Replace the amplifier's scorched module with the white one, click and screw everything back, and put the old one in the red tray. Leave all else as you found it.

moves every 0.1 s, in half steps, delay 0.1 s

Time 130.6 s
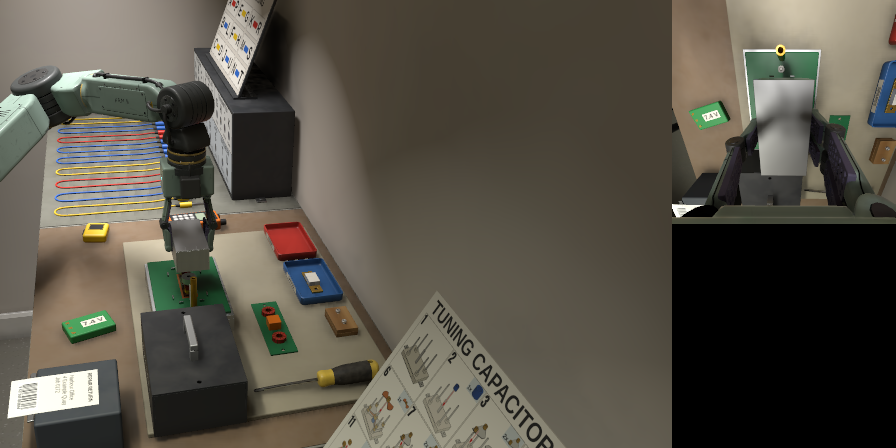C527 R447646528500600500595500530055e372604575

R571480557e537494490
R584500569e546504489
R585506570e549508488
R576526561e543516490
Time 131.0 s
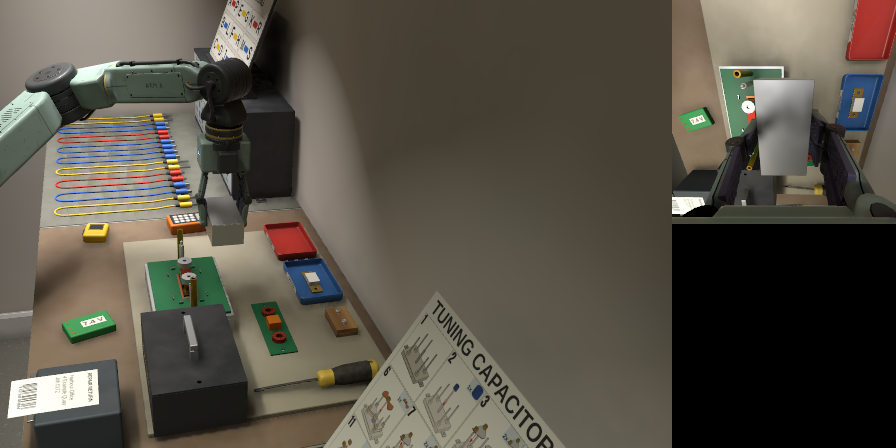C527 R464643541498600499595502530055e382604572

R563552551e535528495
R537582529e515540505
R515602511e500548511
R502606501e493552512
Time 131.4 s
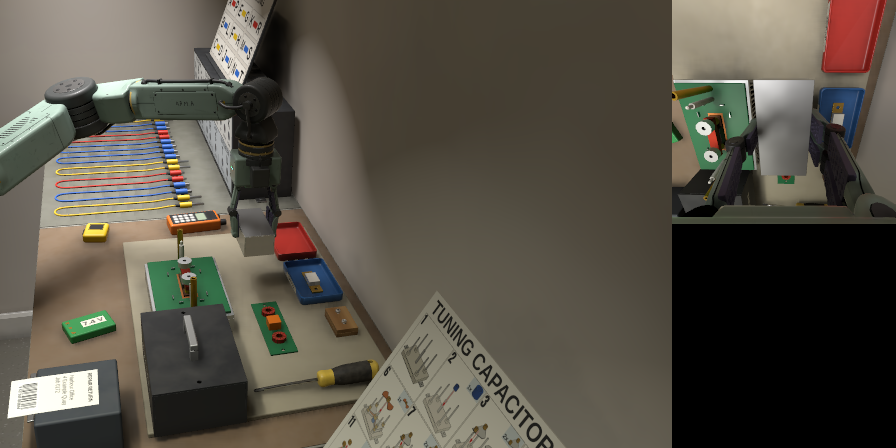C527 R473659549499600500595501530055e387611572

R498602499e493552510
R500572500
R500546500
R498522499
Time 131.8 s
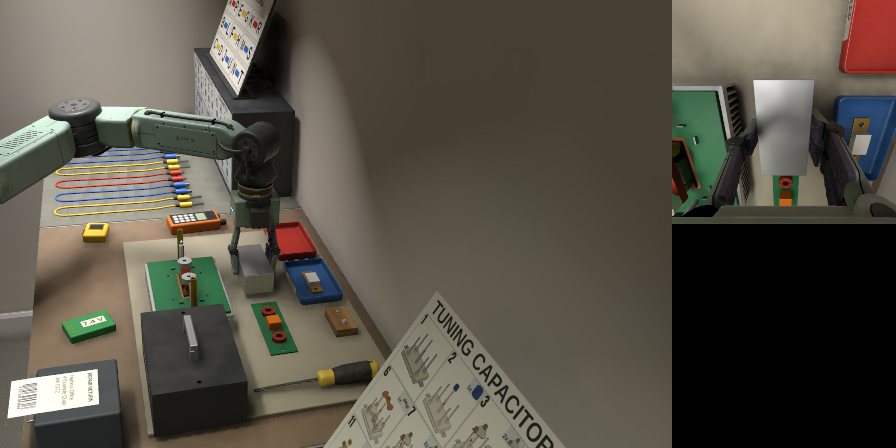C527 R472676549499600500595501530055e386620574

hold
hold
R500504500500500500519
hold
hold
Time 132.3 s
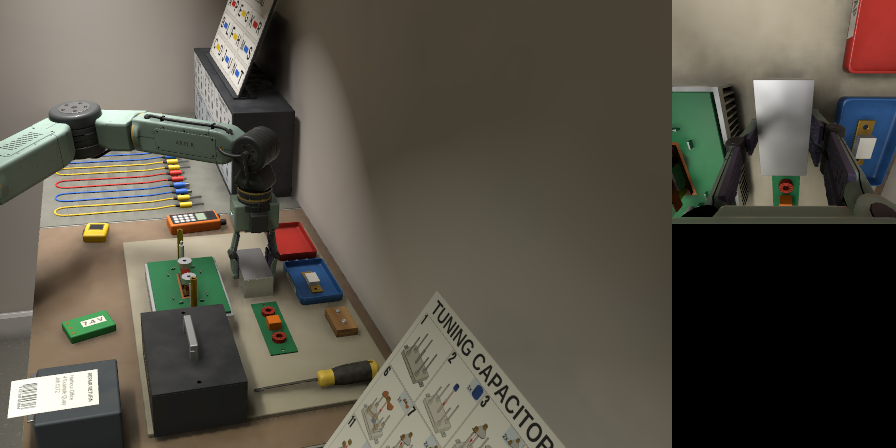C527 R472676549499600500595501530056e386621574

hold
hold
hold
R500476500
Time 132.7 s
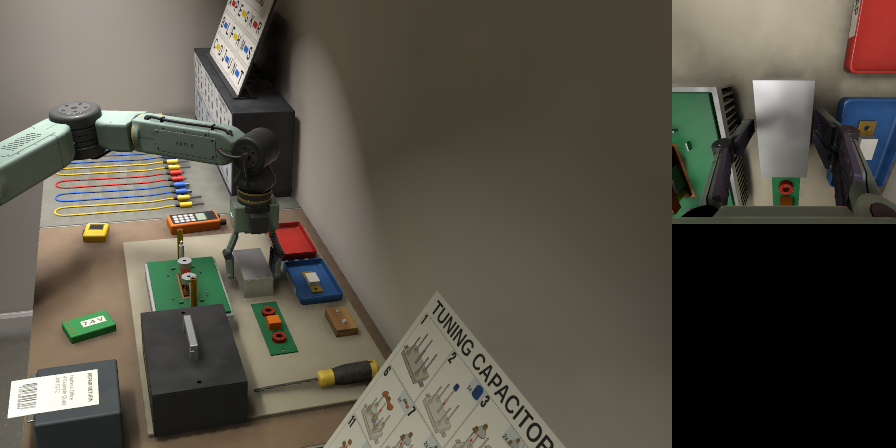C527 R472677549500600500595501530074e386621574

R500434500e500462496
R500402500
R500394500
R492408494500518500460
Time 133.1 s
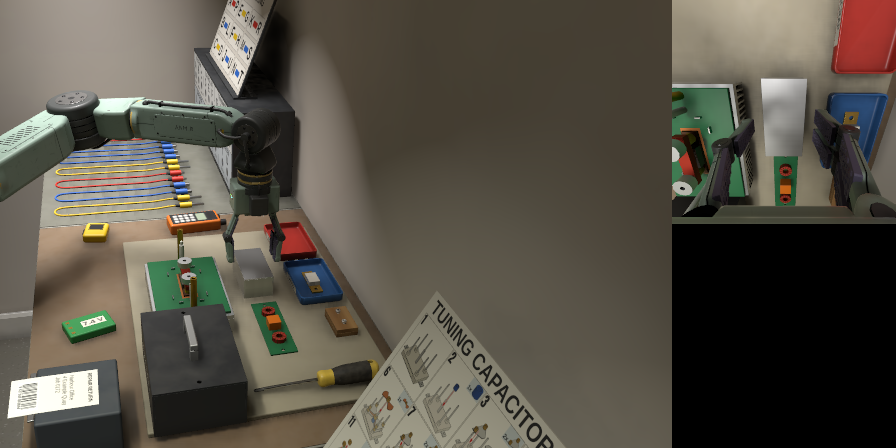C527 R472661549500600500595500530074e386612572

R475436487500552500460e484458497
R460462481500580500460e466460503
R452484475499594502461e466484507
R450498474499598502500e467508512
